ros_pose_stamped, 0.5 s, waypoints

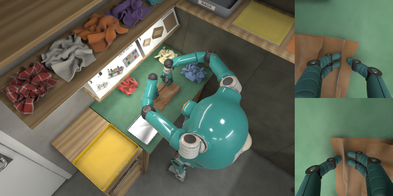R 477 -248 17, -2 0 -100, -100 0 2, 14, tips 0 -15 143, 12 16 146, -12 16 145. L 489 -73 17, -2 0 -100, 100 -1 -2, 14, tips 0 15 144, 12 -16 145, -12 -16 146. Base. Camera 11 637 1422, 30 -41 -86, -79 -61 1
right_pose: {position: {x: 0.4774, y: -0.2478, z: 0.0166}, orientation: {x: 0.705, y: -0.709, z: -0.007, w: 0.005}}
right_gripper: {position: 0.0137}
right_thumb: {thumb_x: 0.0000, thumb_y: -0.0150, thumb_z: 0.1435}
right_index: {index_x: 0.0115, index_y: 0.0159, index_z: 0.1456}
right_middle: {middle_x: -0.0115, middle_y: 0.0157, middle_z: 0.1454}
left_pose: {position: {x: 0.4890, y: -0.0729, z: 0.0166}, orientation: {x: -0.709, y: -0.705, z: 0.008, w: 0.006}}
left_gripper: {position: 0.0137}
left_thumb: {thumb_x: 0.0000, thumb_y: 0.0151, thumb_z: 0.1439}
left_index: {index_x: 0.0115, index_y: -0.0157, index_z: 0.1455}
left_middle: {middle_x: -0.0115, middle_y: -0.0158, middle_z: 0.1455}
base: {forward: 0.0000, left: 0.0000, turn_left: 0.000}

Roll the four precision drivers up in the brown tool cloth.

right_pose: {position: {x: 0.4739, y: -0.2479, z: 0.0178}, orientation: {x: 0.706, y: -0.709, z: -0.007, w: 0.004}}
right_gripper: {position: 0.0061}
right_thumb: {thumb_x: 0.0000, thumb_y: -0.0107, thumb_z: 0.1434}
right_index: {index_x: 0.0115, index_y: 0.0110, index_z: 0.1453}
right_middle: {middle_x: -0.0115, middle_y: 0.0113, middle_z: 0.1454}
left_pose: {position: {x: 0.4854, y: -0.0728, z: 0.0178}, orientation: {x: -0.709, y: -0.705, z: 0.008, w: 0.006}}
left_gripper: {position: 0.0070}
left_thumb: {thumb_x: 0.0000, thumb_y: 0.0114, thumb_z: 0.1434}
left_index: {index_x: 0.0115, index_y: -0.0127, index_z: 0.1445}
left_middle: {middle_x: -0.0115, middle_y: -0.0122, middle_z: 0.1454}
base: {forward: -0.0001, left: 0.0000, turn_left: 0.000}
